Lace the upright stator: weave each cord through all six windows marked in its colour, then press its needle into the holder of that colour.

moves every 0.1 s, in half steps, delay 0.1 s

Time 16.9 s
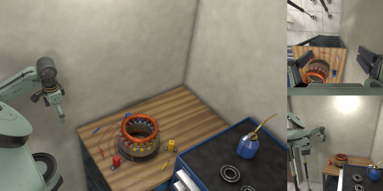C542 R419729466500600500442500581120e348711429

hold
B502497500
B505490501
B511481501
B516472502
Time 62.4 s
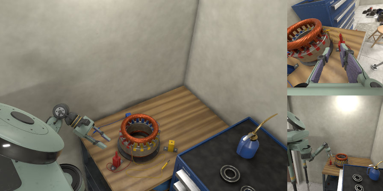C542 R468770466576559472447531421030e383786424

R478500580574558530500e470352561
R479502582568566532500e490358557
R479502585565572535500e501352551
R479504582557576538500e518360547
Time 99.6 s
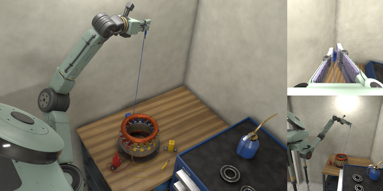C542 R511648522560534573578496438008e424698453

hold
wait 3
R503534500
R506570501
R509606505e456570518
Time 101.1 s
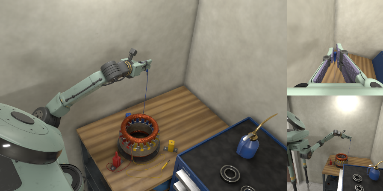C542 R516706523560534573578496438008e407739458

R511632501
R511634501
R506632501
R485628497
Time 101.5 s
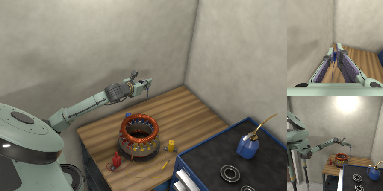C542 R518731523560534573578496438008e405753456

R457616491
R420588485
R395562480
R405536482
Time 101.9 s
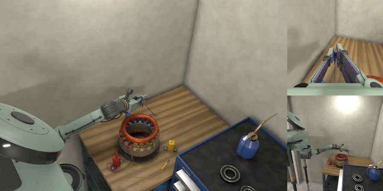C542 R507756521560533573578496438008e392774442

R430522487
R465510495
R487502500
hold
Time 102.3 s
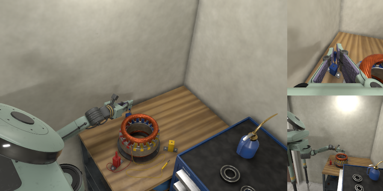C542 R495760518560534573578496438008e385776434

hold
R500500500
hold
hold
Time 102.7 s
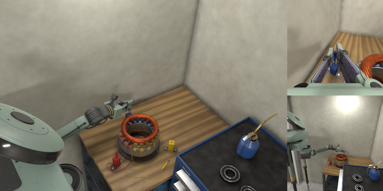C542 R495760518560534573578496438008e385776434

R499508498
R497516497503500500500
R497516497
R500512500
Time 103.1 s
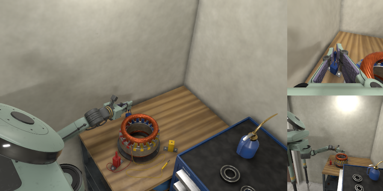C542 R494763518559533573578497438008e385778433

R500514500
R500518500
R500512500
hold
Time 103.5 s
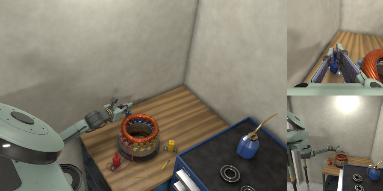C542 R494766518560533573578497438008e385780431

hold
hold
R500512500
R500522500
R500528500
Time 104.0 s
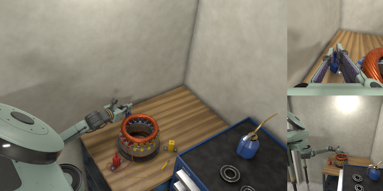C542 R494767518560533573578497438008e385780431

R500524500
hold
R500514500
hold
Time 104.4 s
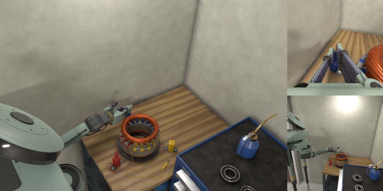C542 R494769518560532574578497438008e386783429

hold
R500506500
R500500500
R500498500
R499498498
hold
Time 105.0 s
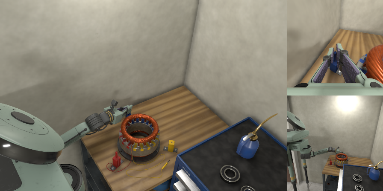C542 R494769518560533573578497438008e386782430

hold
R499500498
R499502498500500500518
R499504498
hold
R500500500
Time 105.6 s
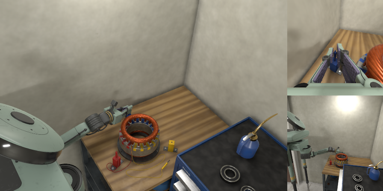C542 R494770518560533573578497438017e385783430

hold
hold
R497500497500500500504
R481494477
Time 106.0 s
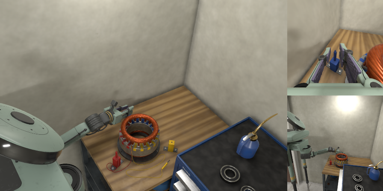C542 R494770518560533573578497438026e385783430

R466482453498500501500
R473444442492500506500
R497410443488500510500
R521394441480500516500
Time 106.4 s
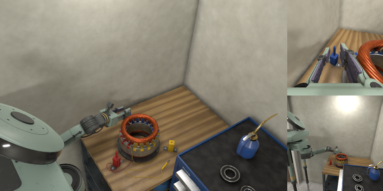C542 R489762509559537572578497438030e379773429

R539400437474500522500
R559422423466500528500
R571450410459500531500
R579470401454500535500e609348579
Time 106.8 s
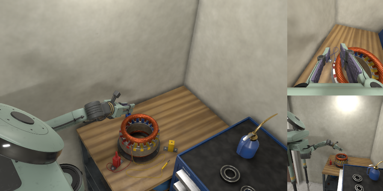C542 R498744494551560562579497439030e389742447

R581484397454500538500e624364566
R580492398454498538500e637390553
R581496400454498538500e648412542
R581502400454500538500e653432529
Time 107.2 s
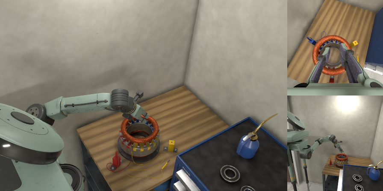C542 R513741476533585541580497440030e409722457

R579512401455500537500e650454519
R573542409459500531500e634486515
R560574425465498526500e607518513
R541600449477500519500e571542514
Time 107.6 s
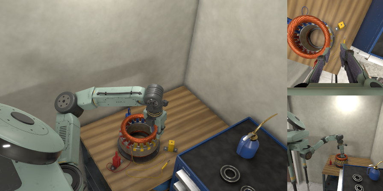C542 R531747454506600508581499441030e444713462

R527618467486500511500e541556515
R518626478491500505500e520564515
R514624483493500504500e516566513
R511604485494500502500e515556509
